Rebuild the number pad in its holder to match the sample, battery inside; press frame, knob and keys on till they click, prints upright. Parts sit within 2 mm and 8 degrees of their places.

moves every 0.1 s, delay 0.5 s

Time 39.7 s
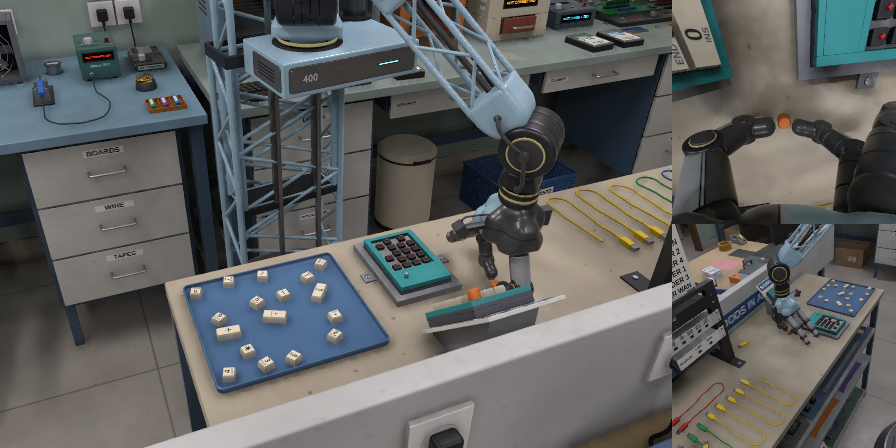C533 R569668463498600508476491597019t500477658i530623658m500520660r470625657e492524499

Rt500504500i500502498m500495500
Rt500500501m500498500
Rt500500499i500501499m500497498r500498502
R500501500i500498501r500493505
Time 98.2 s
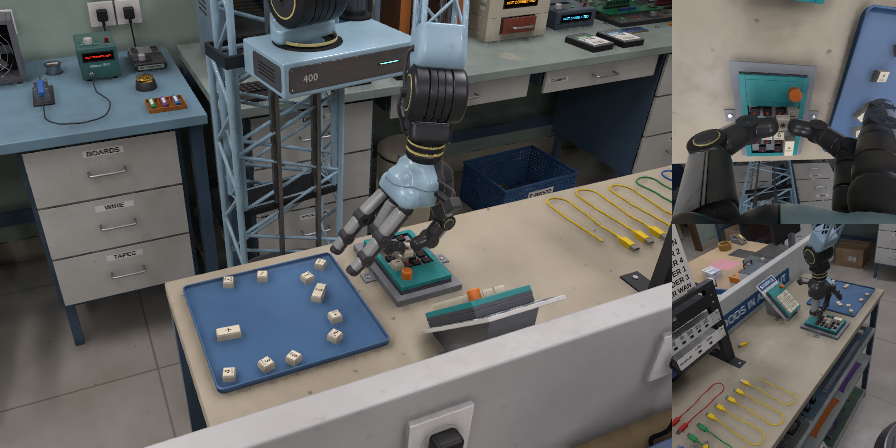C533 R531656472491600497409491460010t500481658i530614666m500515660r470616664e538492541

hold
hold
R500502499500501500500
R500504499
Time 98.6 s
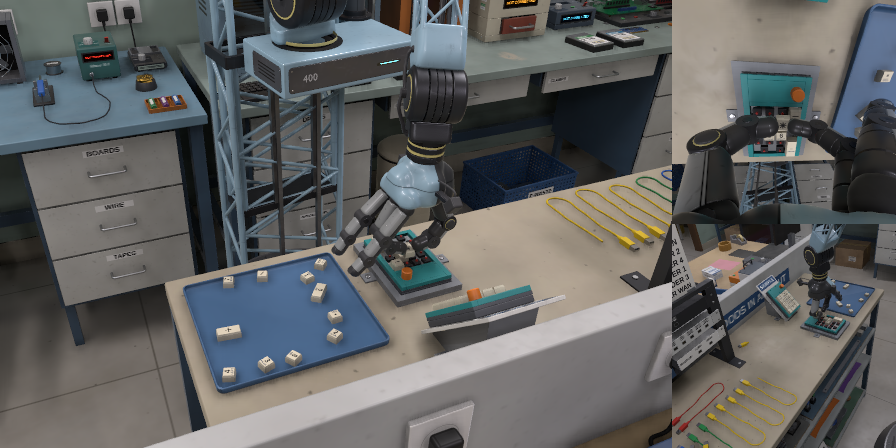C533 R531657472492600496409491460010t500481658i530614666m500515660r470616664e537492541

R500506498
R501507499i500504497m500499500
R500507499t500501500i500502499
R500506500t500499500i500501500m500501500
R500504500i500499501
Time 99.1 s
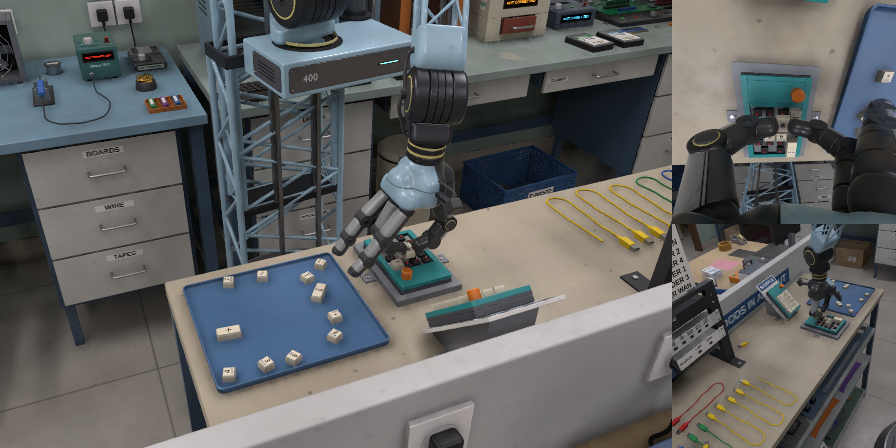C533 R531657472492600497408491461010t500481658i530614666m500515660r470616664e537493540

Rt500498500m500501500
Rt500498500i500503498m500503500r500503497
Rt500499500i500507494r500506496
Rr500507495
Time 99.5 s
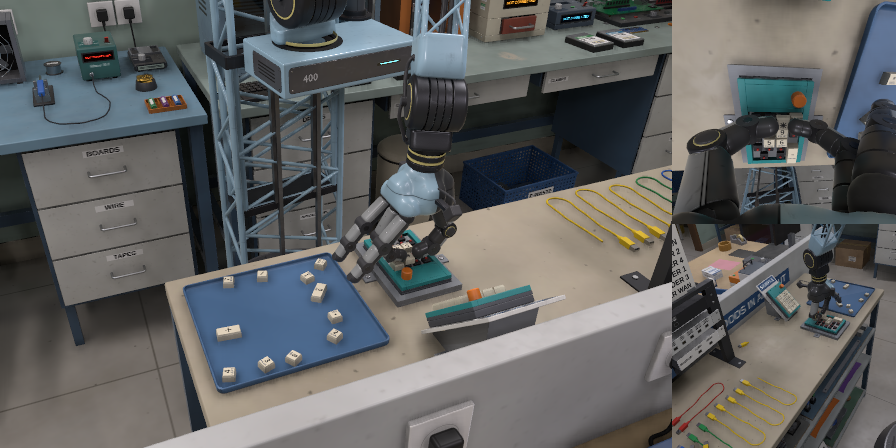C533 R531660471492600497408491461010t500481658i530616665m500515660r470616664e538494538

Rr500505496
Ri500505496r500502498
R500497500i500505496r500501499
R499495500i500505496r500505496
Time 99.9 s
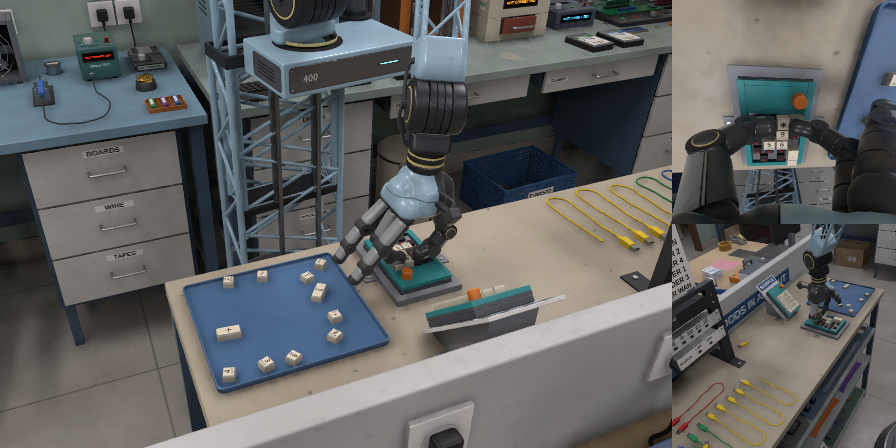C533 R532661471492600497408491461014t500479658i530616665m500517660r470617663e538495538

R495495499i500504496
R491498497r500503497
R489500496i500503497
R489502496i500503497
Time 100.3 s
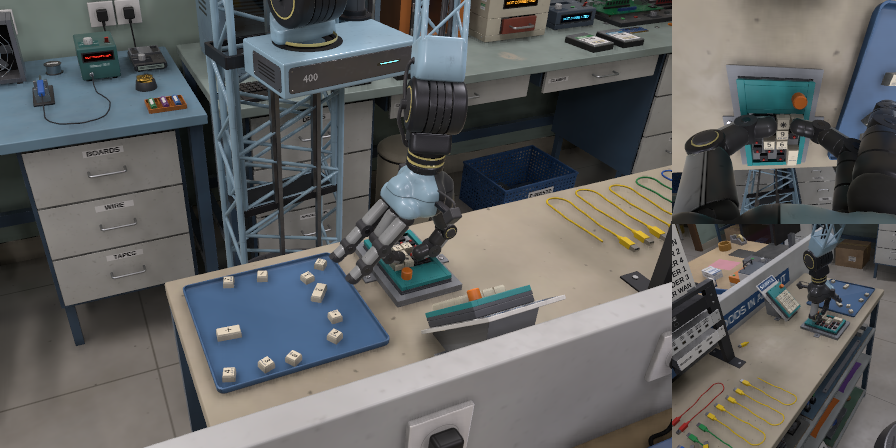C533 R532661471492600497408491461015t500479658i530619662m500518660r470621661e538495538

R493504498
R498506499
R500506500i500503497
R499506500
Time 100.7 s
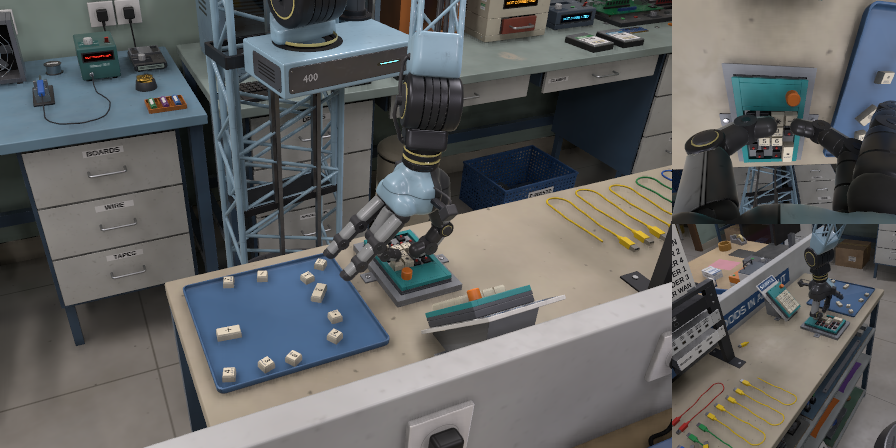C533 R529659470492600496408491461015t500479658i530621661m500518660r470625657e537494538

Ri500503497
Ri500503497
hold
Rt500498503i500503497
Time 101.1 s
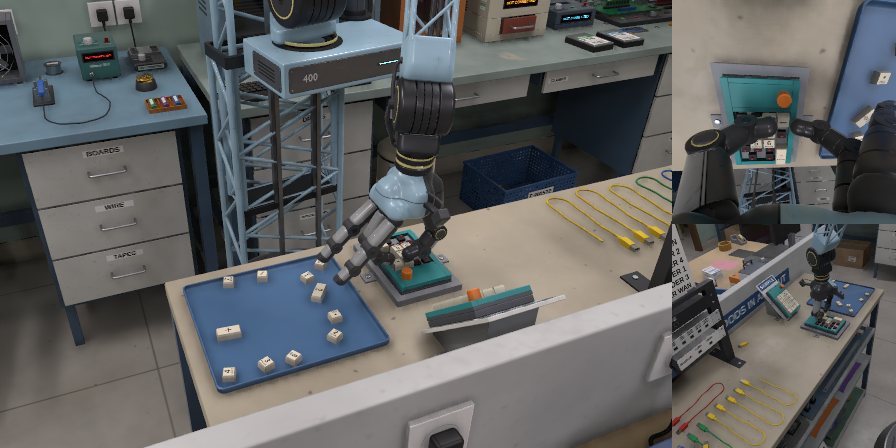C533 R527660470492600497408492461014t500480657i530620661m500518660r470625657e535494536

Ri500507494
R499501500t500498504i500507494
R498497499t500497504
R494490494e495495503
R487483488e490493502
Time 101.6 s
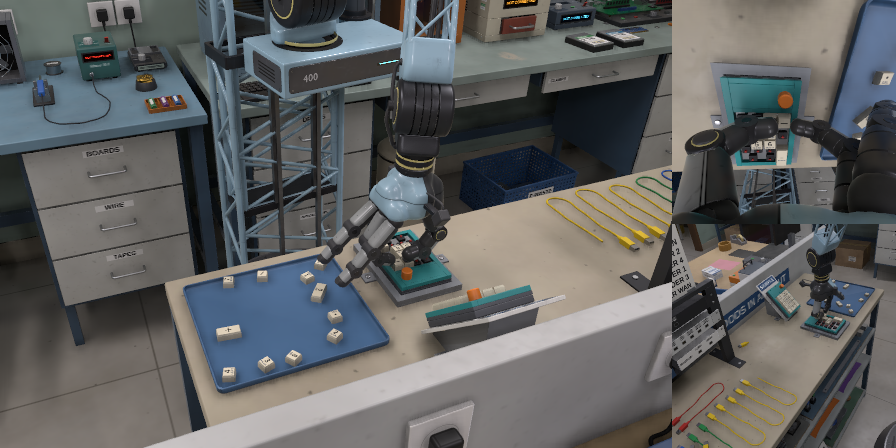C533 R527661470493600497408492461014t500481656i530618663m500518660r470625657e535495536

R476482476500499501500t500500499e484495495
R468486466500498500500t500501498e480501486
R463493460500497500500e477507479
R461500460500497500500t500501499
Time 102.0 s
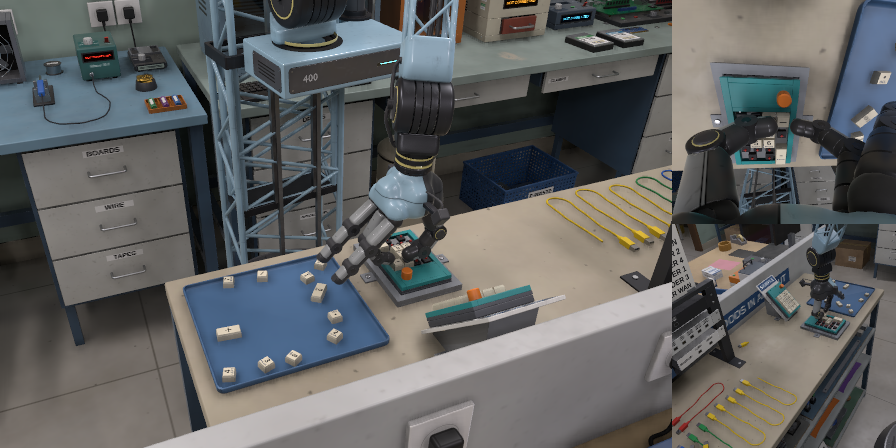C533 R527660469493600497408492461015t500479659i530624658m500518660r470625657e535494536

R463508463
R467515466500498500500
R478517477
R488515488
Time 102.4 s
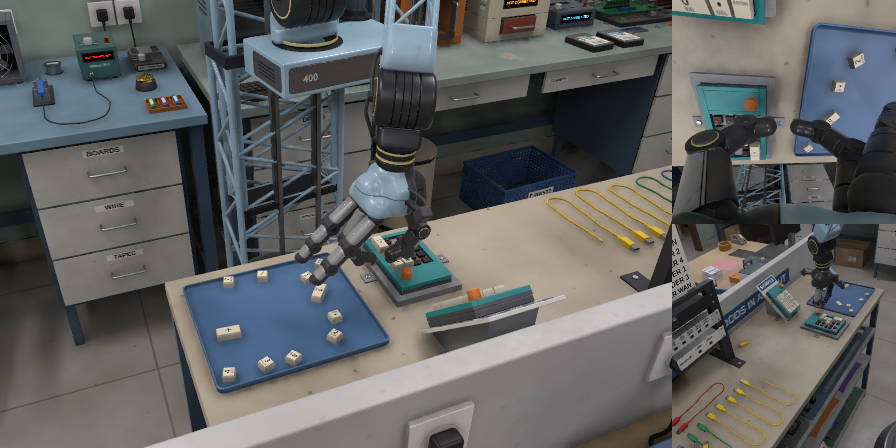C533 R516654459492600496409491459016t500479659i530625657m500518660r470625657e529493534

R497509497
hold
hold
hold
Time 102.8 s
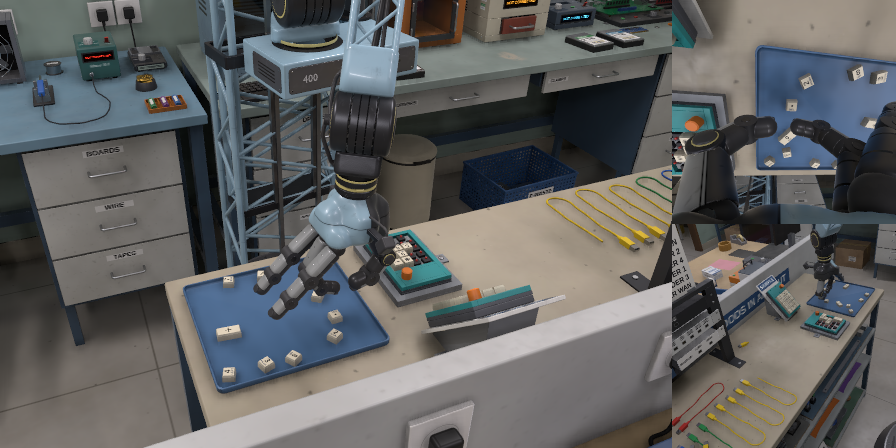C533 R502657444492600497411492456015t500479658i530625657m500518660r470625657e520499523

R500500500
hold
hold
R500503500
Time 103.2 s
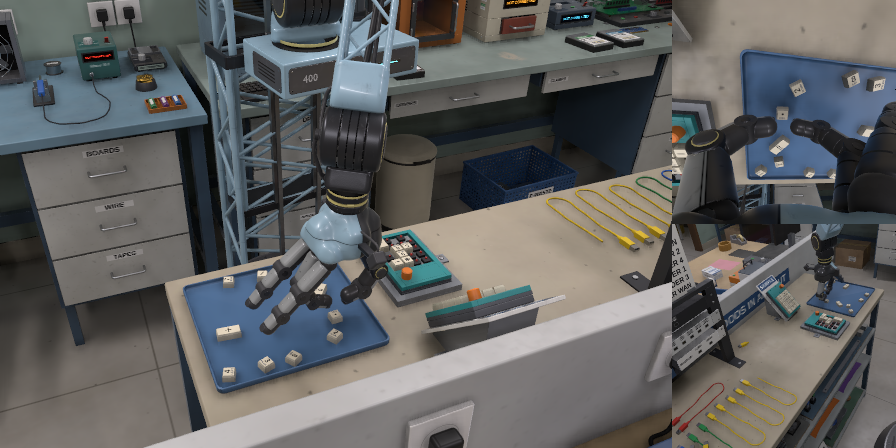C533 R500661442492600497411491456015t500479658i530625657m500518660r470625657e518503519

R500506500
R500510500
R500512500
R500511501
R500508500
R500505500
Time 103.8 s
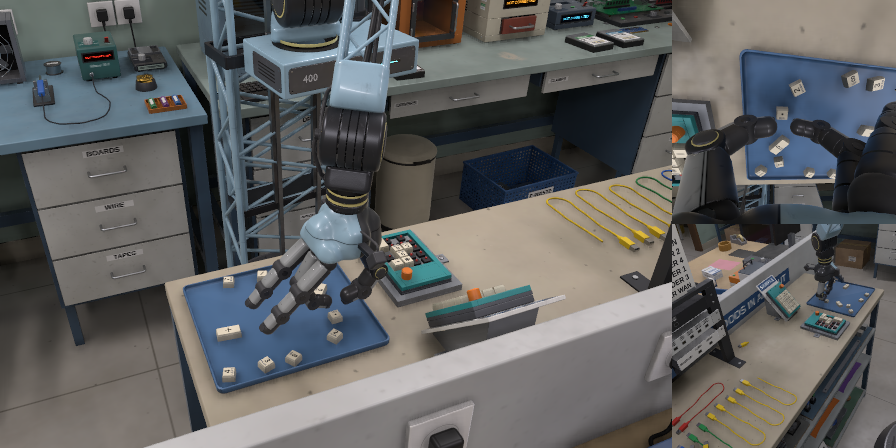C533 R500661442492600496411491456015t500479658i530625657m500518660r470625657e518503519

R500503500t500502500m500498500
Rt500505500m500495500
R500501501m500495500
Rt500505500m500495500
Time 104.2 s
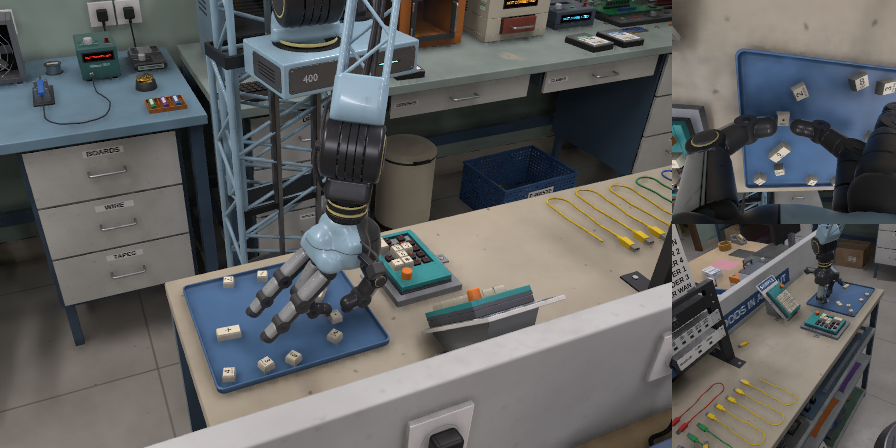C533 R500665442492600497411491456015t500479658i530625657m500518660r470625657e518506516

Rt500500499m500499499
R500501500i500498502m500497498r500496503
Ri500497503r500494505
R500500500i500496503r500494505
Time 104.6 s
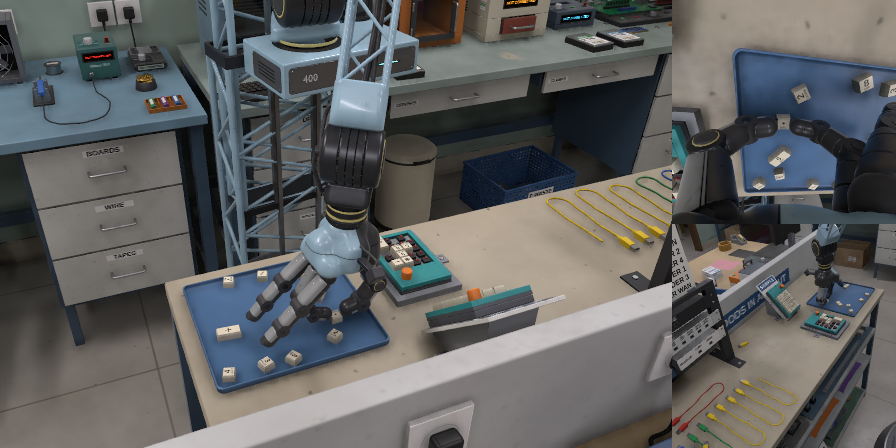C533 R500667442492600496411491456012t500481658i530625657m500516660r470625657e518507516

R500497500i500497503m500498499r500495504
R501493501
R503484506i500496503r500497502
R506477513i500497502r500498502
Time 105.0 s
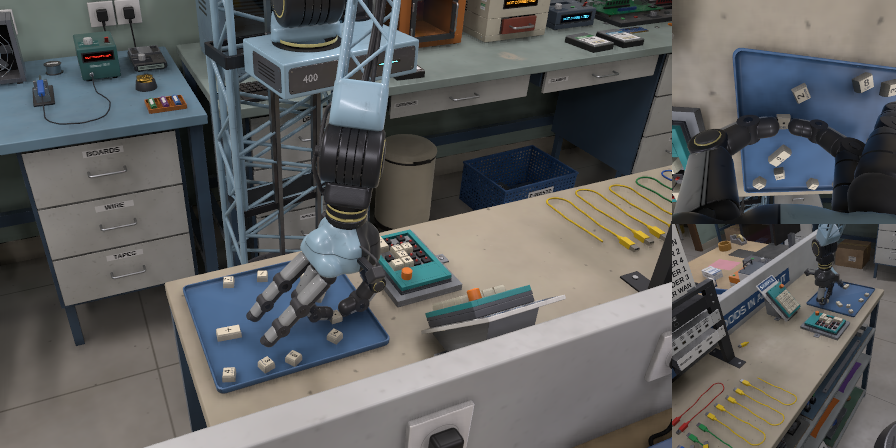C533 R500667442492600496411491456010t500482658i530624658m500515660r470623658e518507516

R513473526500501500500
R520476540500502500500i500498501
R526482549
R527488553500501500500
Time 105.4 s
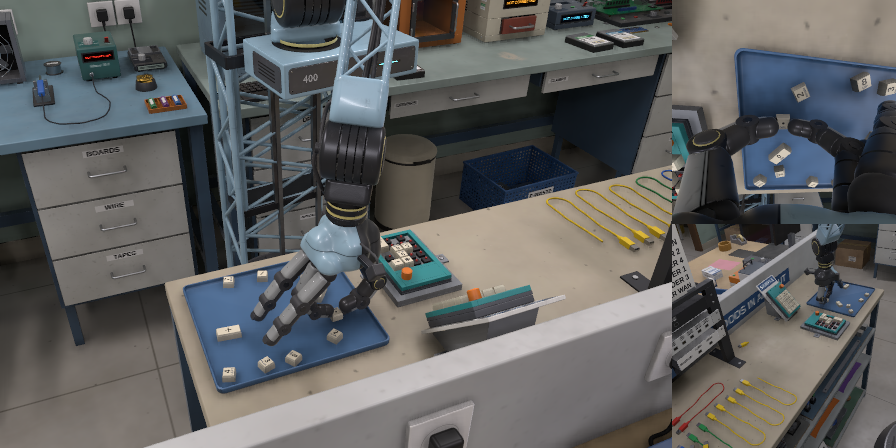C533 R500665443492600496411491456010t500481658i530621661m500515660r470617663e518506516

R526494553501502501500
R526497553
R526502551501502500500
R524506546
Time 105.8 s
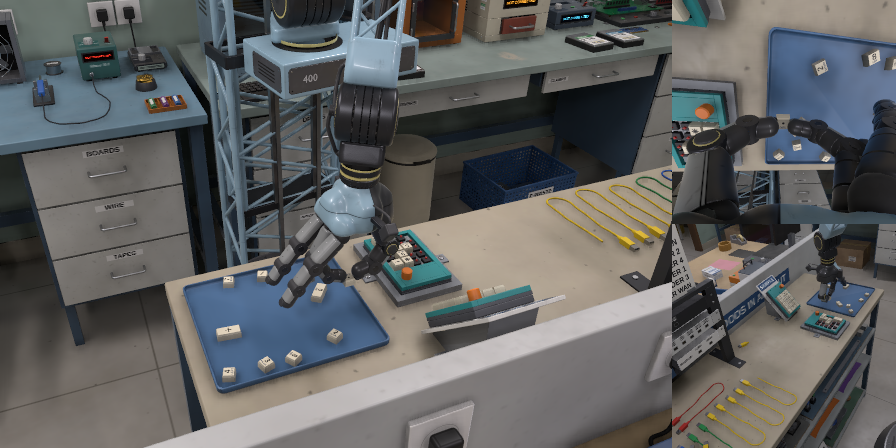C533 R507655455492600496410491458010t500481658i530616663m500515660r470616664e521496527

R517510534501501500500
R511510520
R504507509
hold
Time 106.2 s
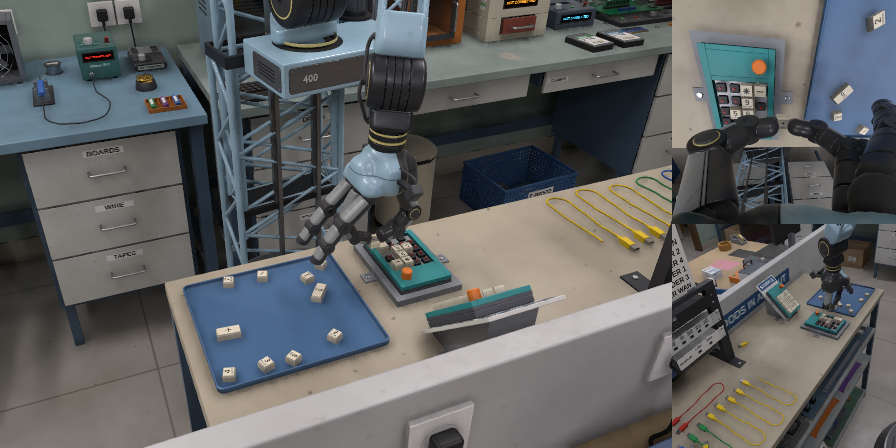C533 R518653477492600496409491460010t500481658i530615664m500515660r470616664e528487541

hold
hold
hold
R500500500
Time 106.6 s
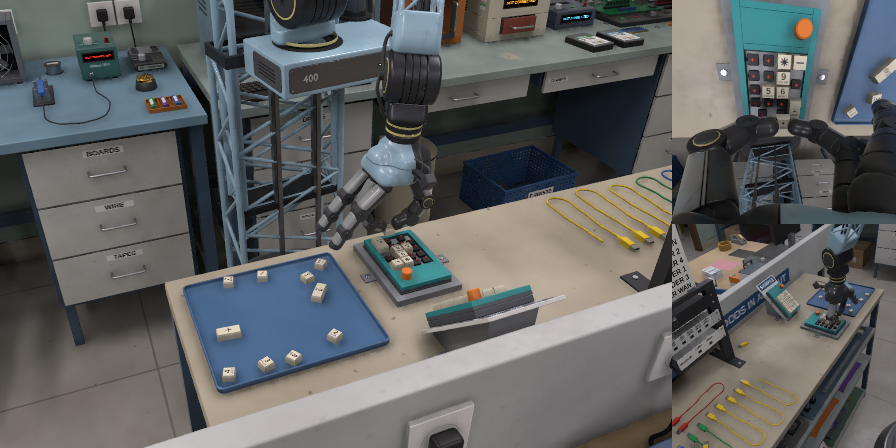C533 R524657489492600496408491461010t500481658i530615664m500515660r470616664e533485547

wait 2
R500502500
R500504500500501500500
R499506500
R499507500
R499507500m500499500
R500505500t500499500m500501500
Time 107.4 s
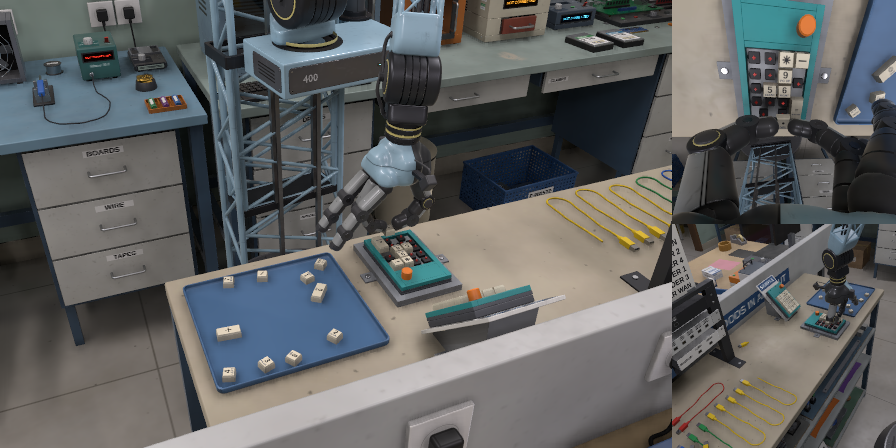C533 R524657489492600496408491461010t500481658i530615664m500515660r470616664e532486546

R500503500
Rt500498500m500502500
R500501500i500504497m500503500r500504497
Ri500507495r500506495
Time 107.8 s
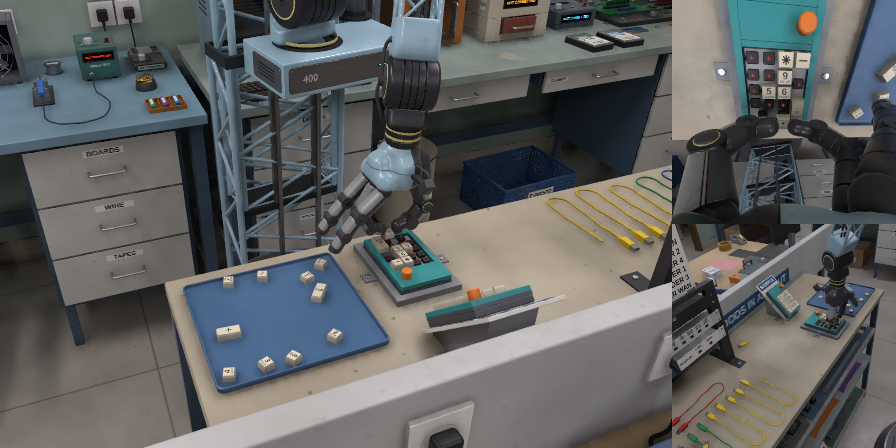C533 R524659489492600497408491462010t500481658i530615664m500515660r470616664e533487544

Ri500507494r500507494
Ri500505496r500505495
R500499500i500503497r500504497
R500497500
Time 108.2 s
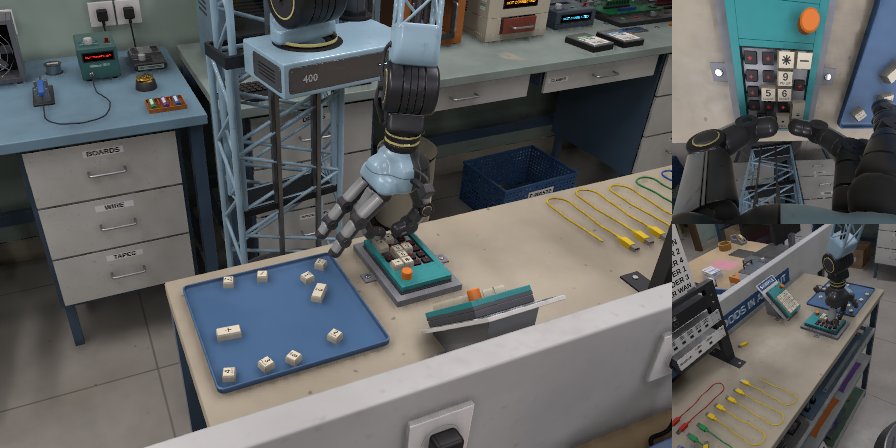C533 R524661489492600497408491462012t500480658i530615664m500515660r470616664e533488544

R499495500
R496495498
R492497496i500501500
R489500495
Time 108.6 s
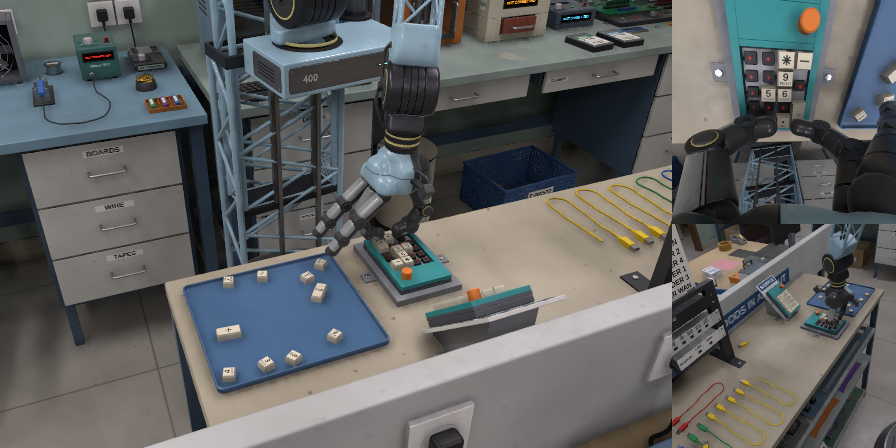C533 R524661489492600497408491462015t500480658i530622659m500518660r470622659e533488543

R489502495
R493504497
R498506499
R500506500
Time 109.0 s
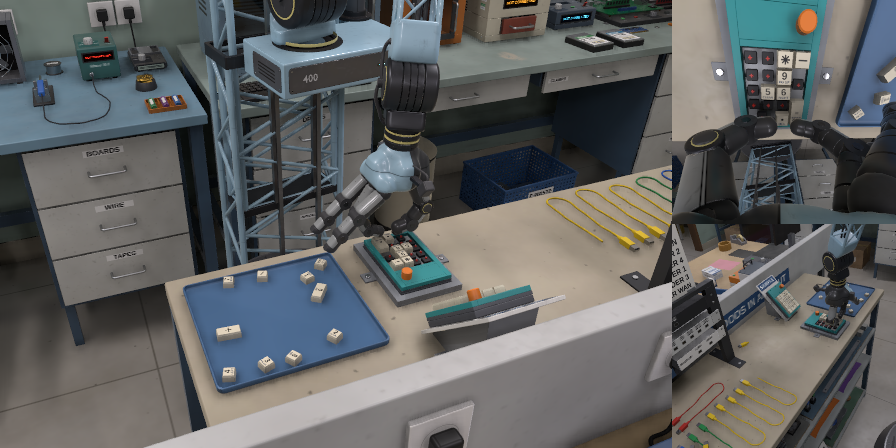C533 R523659489492600497408491461015t500479658i530624657m500518660r470625657e532487544

R500506500
Rt500499502
hold
Rt500498504
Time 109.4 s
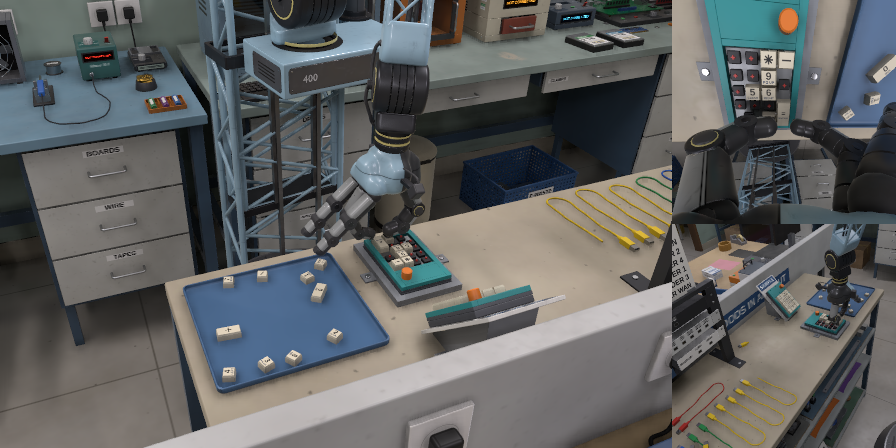C533 R519660487492600497408491461015t500479658i530625657m500518660r470624657e530487542

hold
R499503500
R499501500t500497505
R498498500
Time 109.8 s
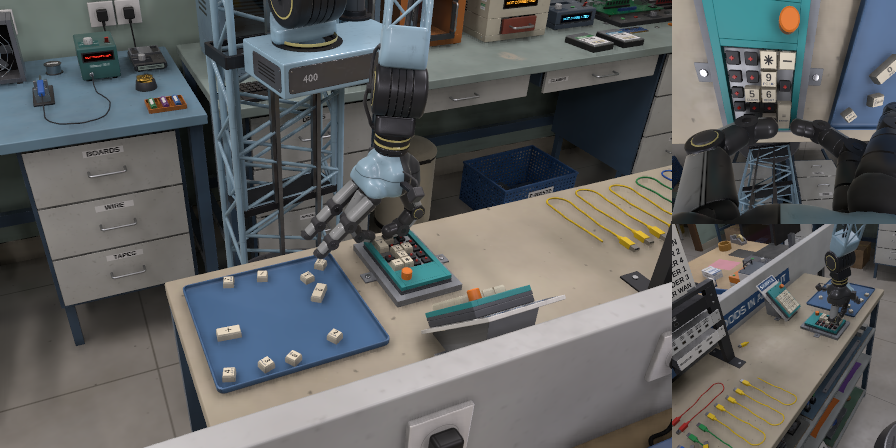C533 R520661487492600497408492461014t500481655i530625657m500518660r470624657e530488541

R491491497500502501500t500496504
R481485493500504501500
R466483487500507500500t500500499
R453486482500509500500t500501498
R445491479500510500500t500502498
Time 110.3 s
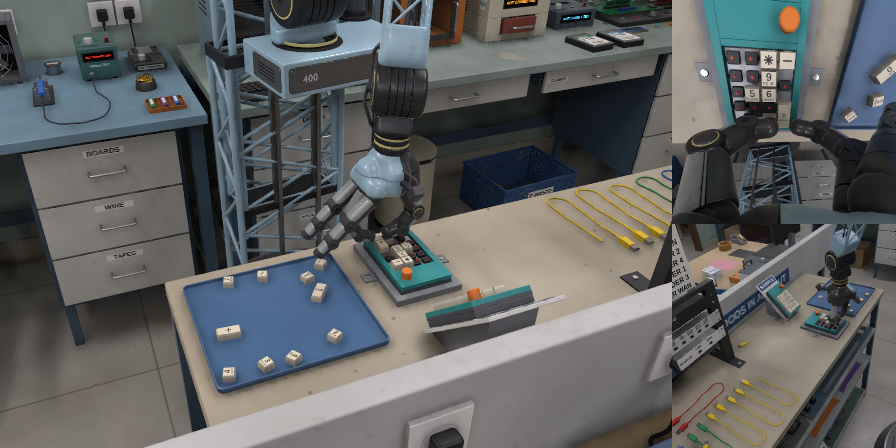C533 R520660487492600497408492462014t500480657i530625657m500518660r470624657e529487542

R444496479500511500500
R444500479500511500500t500501499
R444504478500511500500
R447510480500511501500
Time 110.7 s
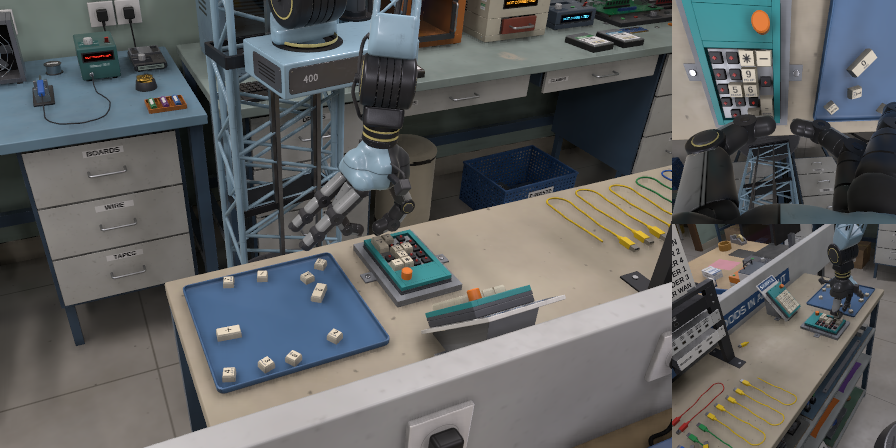C533 R509655484492600497406491468017t500478660i530625657m500518660r470624657e523485542

R452514482500510501500
R467516487499506501500
R482514493499503500500
R494509499
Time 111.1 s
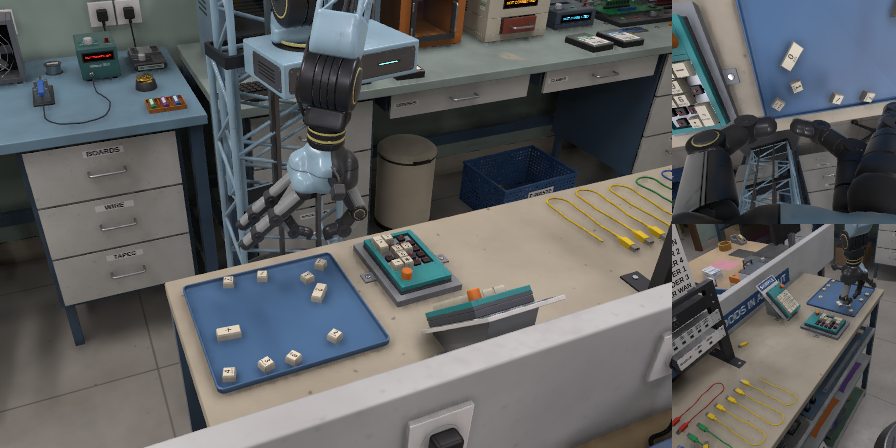C533 R489653476492600498402492481015t500479659i530625657m500518660r470624657e515486536

R499503500
hold
hold
hold
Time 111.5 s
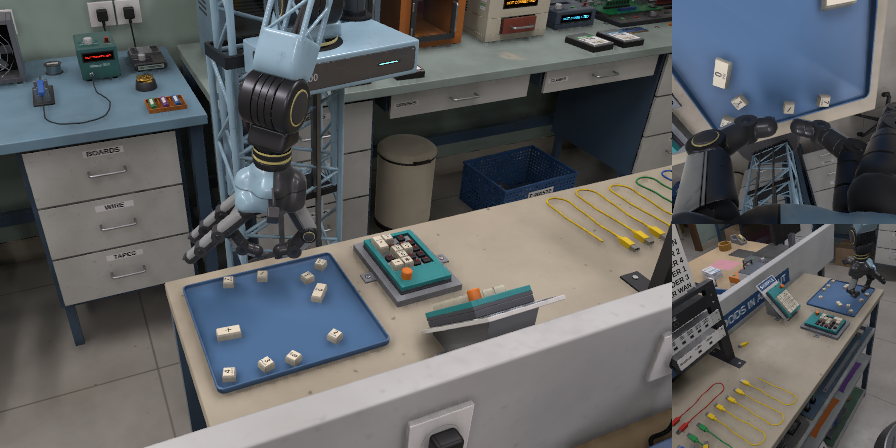C533 R470658469491600500401491494015t500480658i530625657m500518660r470624657e506492525

hold
hold
R500503500
R500506500
R500510500
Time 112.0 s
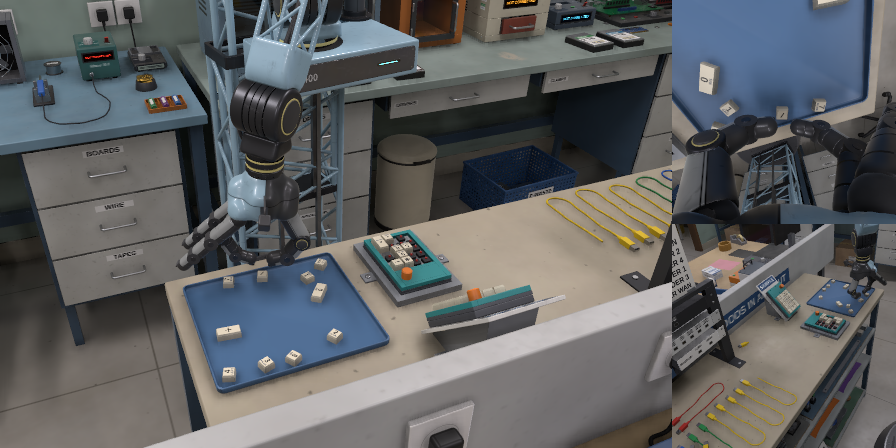C533 R468661468491600499401491495015t500480658i530625657m500518660r470624657e505494524

R500512500
R499511500
R499508500
R500505500
Rt500502500m500498500
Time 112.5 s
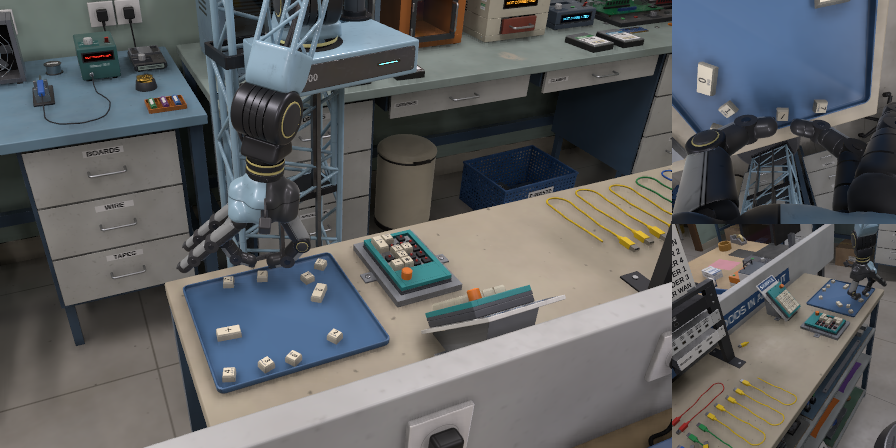C533 R469662468491600499401491495015t500480658i530625657m500518660r470624657e504494523

R501501500t500505500m500495500
R500501500
Rt500505500m500495500
Rt500500499m500498499
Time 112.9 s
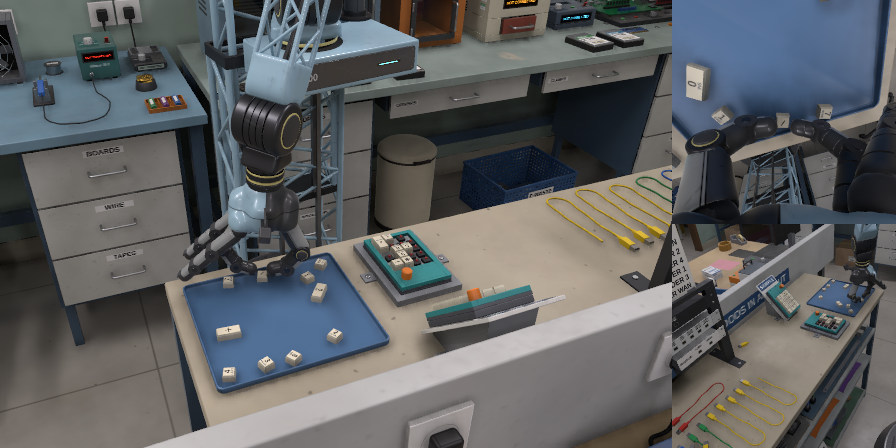C533 R468666468491600499401491495015t500480658i530625657m500518660r470624657e504497520

Ri500498502m500497498r500498502
Ri500496503r500497503
R500500500i500496504r500496503
R500497500m500498499
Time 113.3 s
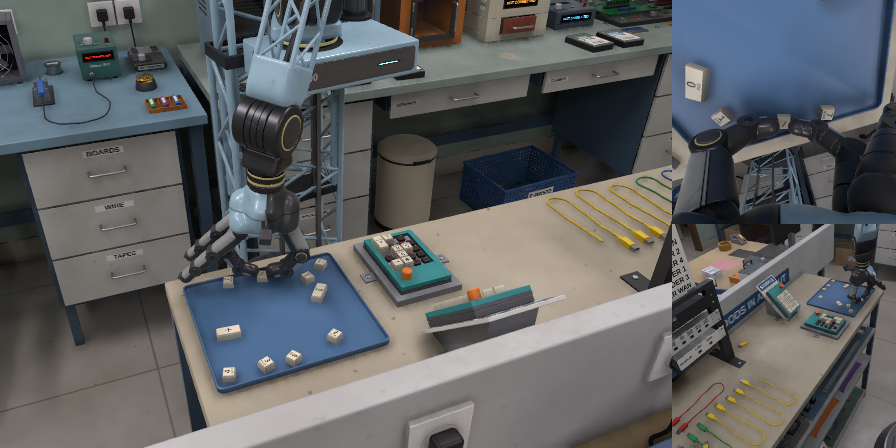C533 R468667468491600499401491495010t500483659i530625657m500516661r470624657e504498519

R501493501i500495504r500498502
R507485501500499500500t500502499i500497502r500496503
R517478502500497500500
R533475503500495500500i500498502r500497502
R548477504500493500500r500498501
